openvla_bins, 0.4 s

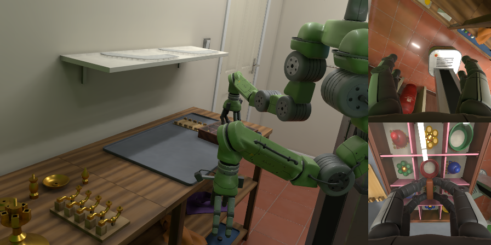R 244 17 1816, -10 94 33, 78 28 -56, 7, tips 18 -11 146, 18 12 146, -18 12 146, -18 -11 146. L 106 276 990, -11 94 33, 4 -32 95, 126, tips 18 74 147, 18 -74 147, -18 -74 147, -18 74 147. Base. Camera 657, 11 -94 -33

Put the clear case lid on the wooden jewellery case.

128 125 128 128 128 128 20 128 106 140 128 158 147 128 158 146 128 98 147 128 128 128 128 128 128 255 128 128 128 128 128 128 128 128 128 128 128 128 128 128 128
